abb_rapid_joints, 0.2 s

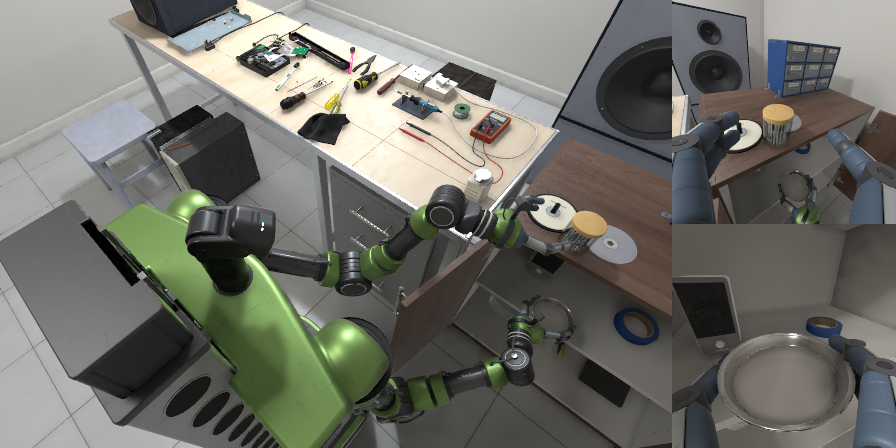R joints 36 11 98 -115 63 -149, 670 -500 531, 92 -36 -18, -34 -93 10, 103, tips 0 -61 146, 12 56 148, -12 61 147. L joints -46 58 94 30 -73 84, 593 -350 929, 81 -55 -20, -56 -83 0, 96, tips 0 58 145, 12 -56 147, -12 -56 147. Torso joints 119. Camera -48 -347 1583, 41 43 -80, 68 -73 -4
T_ROB_R: MoveAbsJ [36.3,11.4,98.3,-115.0,63.2,-148.7], vmax, fine, tool0;
T_ROB_R: g_MoveTo 102.6;
T_ROB_R: Set_thumb [0.0,-61.1,145.7];
T_ROB_R: Set_index [11.5,56.4,147.8];
T_ROB_R: Set_middle [-11.5,61.0,146.8];
T_ROB_L: MoveAbsJ [-46.3,57.8,93.6,29.7,-73.4,83.6], vmax, fine, tool0;
T_ROB_L: g_MoveTo 96.5;
T_ROB_L: Set_thumb [0.0,57.5,145.5];
T_ROB_L: Set_index [11.5,-56.0,146.5];
T_ROB_L: Set_middle [-11.5,-56.1,147.0];
Set_torso [119.2];

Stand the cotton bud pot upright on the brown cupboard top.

T_ROB_R: MoveAbsJ [32.8,16.4,85.5,-115.0,51.4,-152.5], vmax, fine, tool0;
T_ROB_R: g_MoveTo 87.8;
T_ROB_R: Set_thumb [0.0,-57.2,146.4];
T_ROB_R: Set_index [11.5,56.0,147.9];
T_ROB_R: Set_middle [-11.5,54.2,147.8];
T_ROB_L: MoveAbsJ [-46.4,57.6,96.0,29.9,-75.3,84.1], vmax, fine, tool0;
T_ROB_L: g_MoveTo 96.6;
T_ROB_L: Set_thumb [0.0,58.2,145.3];
T_ROB_L: Set_index [11.5,-56.4,146.5];
T_ROB_L: Set_middle [-11.5,-56.0,146.9];
